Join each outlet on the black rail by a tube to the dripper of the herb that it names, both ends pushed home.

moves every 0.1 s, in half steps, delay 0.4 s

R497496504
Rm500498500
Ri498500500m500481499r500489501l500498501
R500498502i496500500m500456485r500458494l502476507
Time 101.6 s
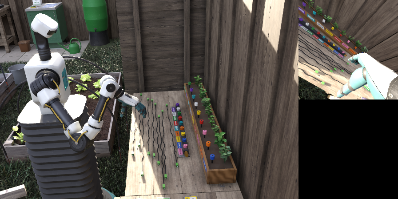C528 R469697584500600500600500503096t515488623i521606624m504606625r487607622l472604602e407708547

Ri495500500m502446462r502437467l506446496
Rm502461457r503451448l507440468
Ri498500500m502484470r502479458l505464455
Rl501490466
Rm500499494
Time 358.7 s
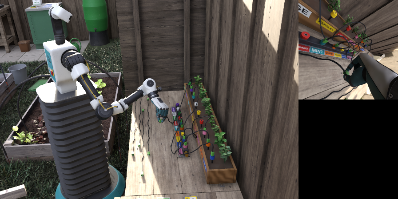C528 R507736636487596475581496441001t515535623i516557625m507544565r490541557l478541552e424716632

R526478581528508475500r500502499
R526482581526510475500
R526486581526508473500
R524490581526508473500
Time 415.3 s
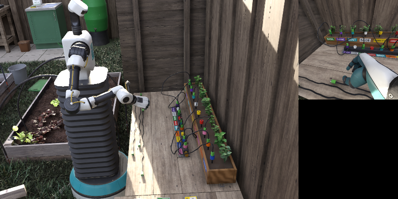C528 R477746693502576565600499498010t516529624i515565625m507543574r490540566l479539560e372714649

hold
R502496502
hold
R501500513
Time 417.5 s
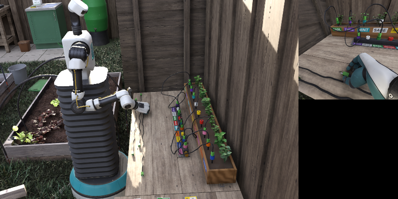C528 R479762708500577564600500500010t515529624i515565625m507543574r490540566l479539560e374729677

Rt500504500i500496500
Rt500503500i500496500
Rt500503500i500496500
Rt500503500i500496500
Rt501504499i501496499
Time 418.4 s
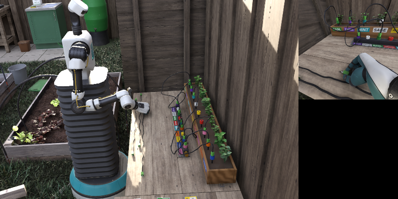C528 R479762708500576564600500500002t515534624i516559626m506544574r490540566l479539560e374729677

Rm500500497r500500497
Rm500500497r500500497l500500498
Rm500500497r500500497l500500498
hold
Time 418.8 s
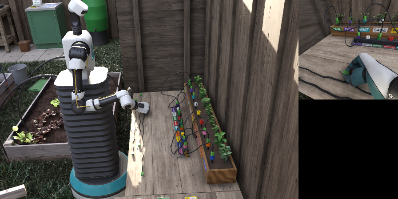C528 R478762708500577564600500500000t515536624i516558625m507544571r490540562l479539556e374729677

Rm500500497r500501497l500501498
R500486502
R500466502m500500497l500501498
R502438500498498500500
R504414501496496499500m500501498r500501499l500501499
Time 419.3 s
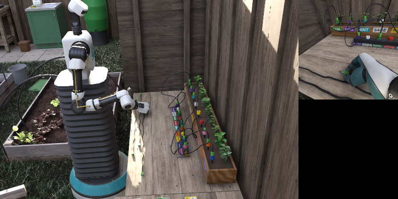C528 R478762708500576564600500500000t515536624i516558625m507544566r490541558l479540553e374729677

R514408501491492494500
R527424497484486489500
R540444496477480485500t503525489r499502500
R544464497473478484500
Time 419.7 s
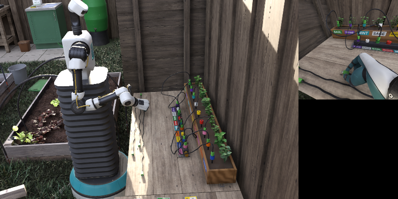C528 R479751707499577563600500501000t515536624i516558625m507544563r490541556l478541551e375728674

R544472497473478484500
R542474496473478484500
R540476496473478482500
R540476496473478482500
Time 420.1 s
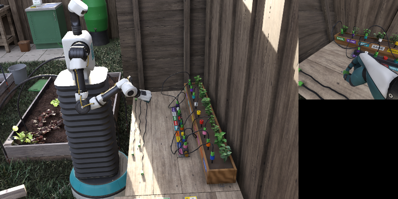C528 R487739706500587550598490516000t515536624i516558625m507545563r490543556l478542551e386728674

R540478496473478484500
R540478496473478484500
R540482496473478482500
R538482496473478482500
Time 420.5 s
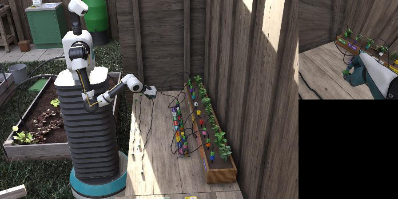C528 R494736704504594535594484532000t515536624i516558625m507545563r490543556l478542551e398728679

R538484496473478482500
R538486496473478484500
R538488496473478484500
R538490496473478482500
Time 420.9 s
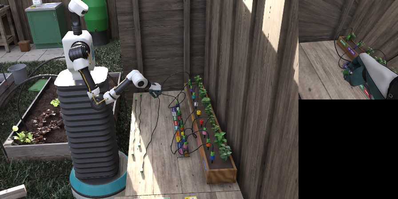C528 R503732702511598518585481549000t515536624i516558625m507545563r490543556l478542551e408727684

R538492496473478482500
R538494496473478482500
R538494496473478482500
R536496495473478482500
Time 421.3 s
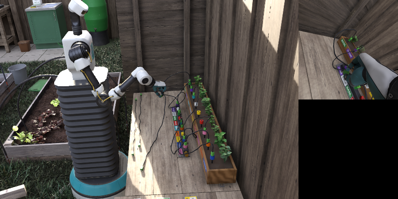C528 R511730700521598502574483565000t515536624i516558625m507545563r490543556l478542551e415725689

R536498495473478482500t503526489i505474488
R536500495473478484500
R538500494473478484500
R538502492473478482500
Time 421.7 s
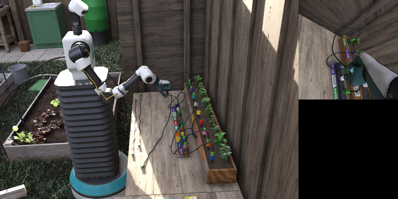C528 R520730698534593488561488579000t515536624i516558625m507545563r490543556l478542551e421722692

R543520489477480483500
R546548485482486488500
R542562484
R524556491496498497500
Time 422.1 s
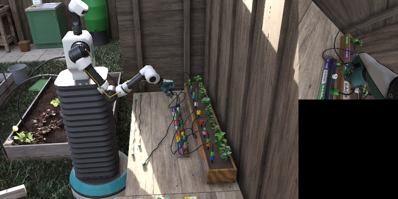C528 R528730696547585478546497589000t515536624i516558625m507545563r490543556l478542551e426720695

R509538496
hold
hold
hold
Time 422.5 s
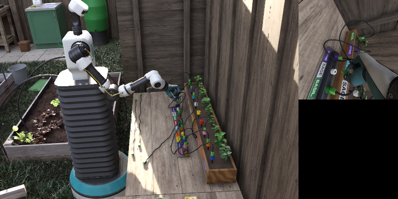C528 R537741693553581474540502591000t515536624i516558625m507545563r490543556l478542551e428718694

hold
hold
hold
hold
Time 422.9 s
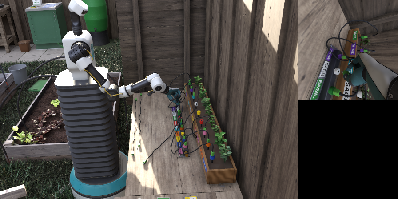C528 R537744693553581474540502591000t515536624i516558625m507545563r490543556l478542551e428718694

hold
hold
R498500502501500496500
R496506501502500492500
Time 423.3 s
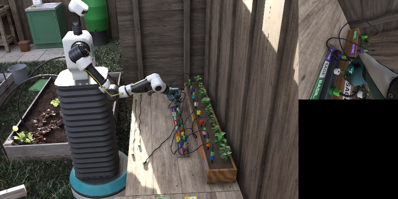C528 R537744693553581474540502591000t515536624i516558625m507545563r490543556l478542551e428718694

R496510501
R498508502503498496500
R498508500505498497500
R496510499505498497500
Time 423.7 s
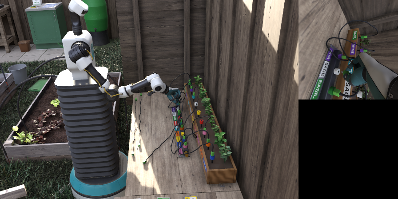C528 R537744693555580475540501591000t515536624i516558625m507545563r490543556l478542551e427719694

R496508499507494495500
R494510501506490491500
R491514502503500484500
R489516504501514478500
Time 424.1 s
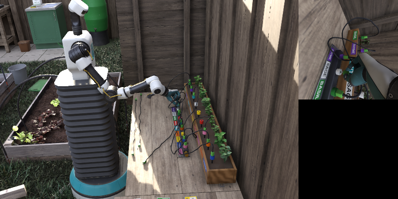C528 R537747693557579478539497592000t515536624i516558625m507545563r490543556l478542551e425720692

R489518506497520475500
R491518506495516474500
R493518503497502483500
R494516499502492492500
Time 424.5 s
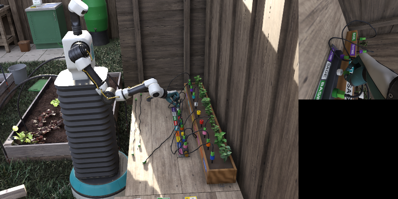C528 R536748693565573479539490591000t512537623i516558625m507545563r490543556l478542551e420723691

hold
R498512498500496502500
hold
R500512500
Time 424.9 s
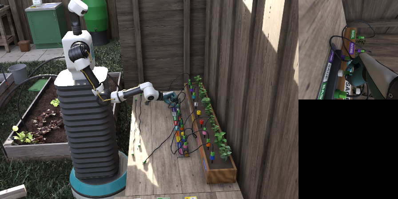C528 R535749693574563476541486590000t510537623i516558625m507545563r490543556l478542551e413726692

hold
hold
hold
hold
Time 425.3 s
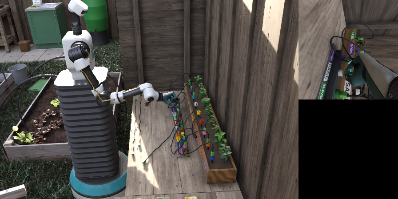C528 R535749693575563478540485591000t510538623i516558625m507545563r490543556l478542551e413726691

hold
hold
hold
hold
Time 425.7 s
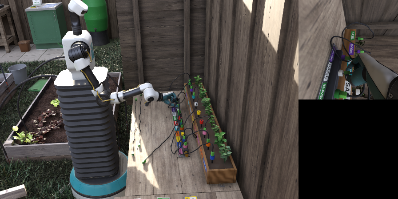C528 R535749693575563478540485591000t510538623i516558625m507545563r490543556l478542551e413726691

hold
hold
hold
hold
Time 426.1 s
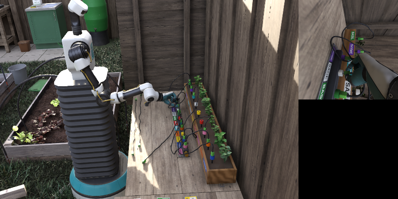C528 R535749693575563478540485591000t510538623i516558625m507545563r490543556l478542551e413726691

hold
hold
R500506500t508523490i505474488
R498500502t507514495i503484493m500500502r500499502l500499501
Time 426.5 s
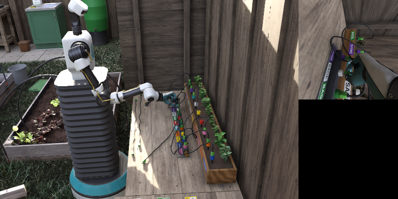C528 R535749693575563478540485591000t510538623i516558625m507545563r490543556l478542551e413726691

R499498504t505500500i500498499m499499507r500498506l501498505
R499498504t504494501i499504500
R501494504497500504500t504493501i498505500
R503488505493500505500t503494501m500500502r500500502l500500502
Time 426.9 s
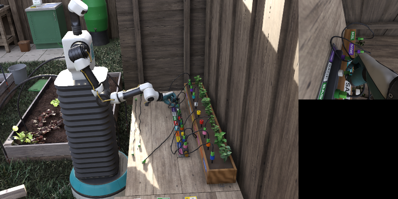C528 R535748693574563478540486591000t511537623i516558625m507545563r490543557l478542551e413726691

R507478506487500503500t501498501m500500502r500500502
R507474506485500505500m500500502r500500502l500500502
R507474506487500505500i500500501m500500503r500500502
R505478505489500506500i500499500m500500503l500500502
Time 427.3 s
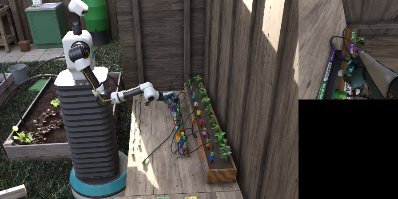C528 R536748693573564476540488591008t515530624i515563625m506544570r490541562l479540556e414726693

Ri500499500m500500504r500499501
R500492502l501500501
Rm500500502r500499501
hold
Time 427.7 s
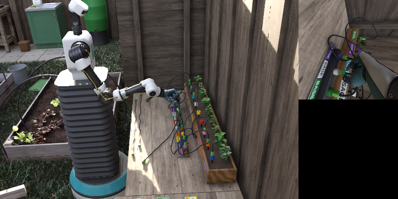C528 R537744694571564470540498592009t515530625i515564626m506544573r490541565l478540558e418724696

hold
R494496501t499505500i500496500l500499500
R492496500498500500500t500506500i501495500m500500499
Rt500506500i501494500
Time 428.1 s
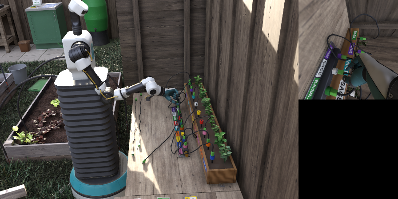C528 R537743694570564470540499592008t515530625i515563626m506543576r490540566l479540559e419724696

Rt500506500i501494500
R497498504t500506500i501495500
Rt500501500i501494500
R498498502t501508498i501493498m500500499
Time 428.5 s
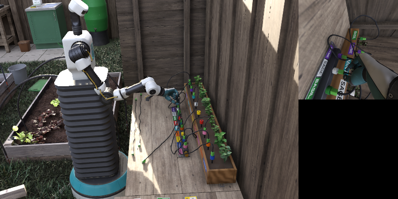C528 R536743694570564469540500592000t515536625i516558626m506543575r490540566l479539560e418724696

R498500500t501516494i502484494m500500497r500500497l500501498
R498506498t502524491i503478491m500500497l501500497
R499510496t503524490i504477490m500500497r500500497l501501497
Rm500500497r500500497l501501497
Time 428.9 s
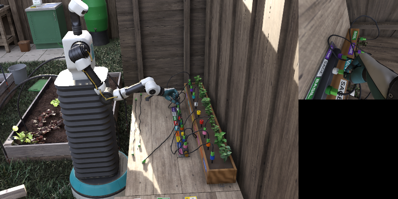C528 R536743694570564469540500592000t515537625i517555626m506543574r490540566l479539560e418724696

R496510497t503523491m500500497r500500497
Rm500500497r500500497l500500498
Rm500500497r500501497l500500498
hold
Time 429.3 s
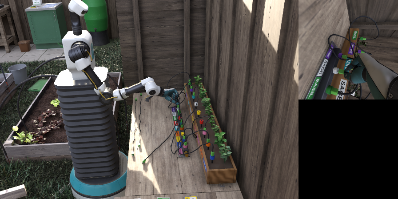C528 R536744693571564470540499592000t514540625i517555626m506543570r490540562l479540556e418724696

Rm500500497r500501498l500501498
hold
hold
Rm500501498r500501498l500501499
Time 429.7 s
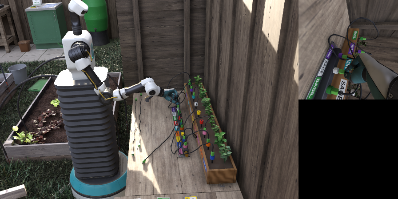C528 R536744693571563470540499592000t513540625i517555626m506543566r490541559l479540553e417725696

hold
hold
R495518497
R493528494
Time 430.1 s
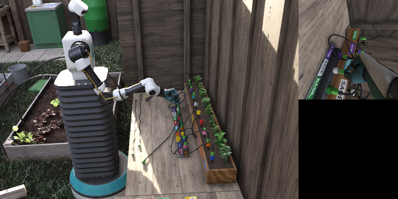C528 R536744693571563470540499592000t513540625i517555627m506544563r490542556l478542551e417725696

R491536494
R491542492
R491546492
R491544494
R491544496
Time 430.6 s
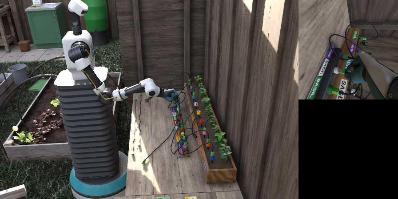C528 R536745693572563470540498592000t512541624i516557627m506544563r490542556l478542551e417725695

hold
R493544496
hold
hold
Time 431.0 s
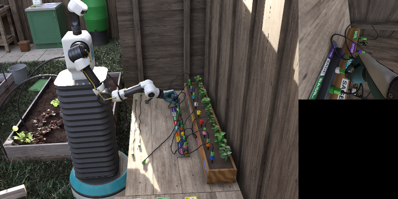C528 R536746692573561470540497592000t511542624i516557627m506544563r490542556l478542551e416725694

hold
hold
hold
R496528499
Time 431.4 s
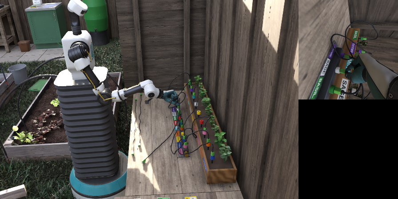C528 R536746692573561470540497592000t511542624i516557627m506544563r490542556l478542551e416725694

R500512500
R502502502
R502494502
R503488505
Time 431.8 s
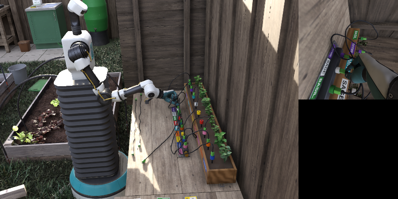C528 R536746692573561470540498592000t512542624i516557627m506544563r490542556l478542551e416725695

R501484504
hold
R502486502t503516494i502481493m500501500r499501500
hold
